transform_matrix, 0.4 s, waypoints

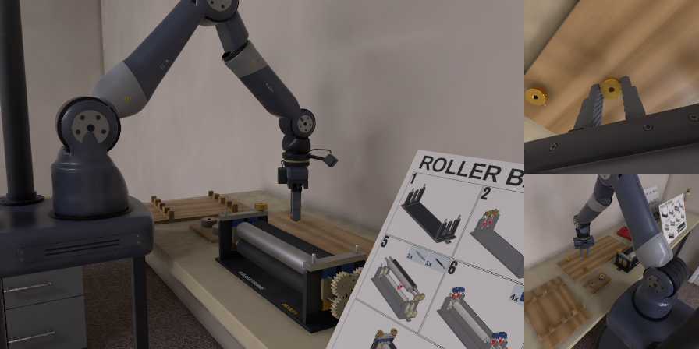R 532 -30 43, 0 0 -100, -47 -88 0, 26. Base. Camera -94 -979 337, 48 86 -17, 87 -49 0
matrix: 0.884 -0.468 -0.002 0.532 -0.468 -0.884 0.001 -0.030 -0.002 0.000 -1.000 0.043; gripper: 0.026
base: 0.000 0.000 0.000

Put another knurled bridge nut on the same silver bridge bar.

matrix: 1.000 -0.007 -0.004 0.514 -0.007 -1.000 0.001 -0.040 -0.004 -0.001 -1.000 0.119; gripper: 0.015
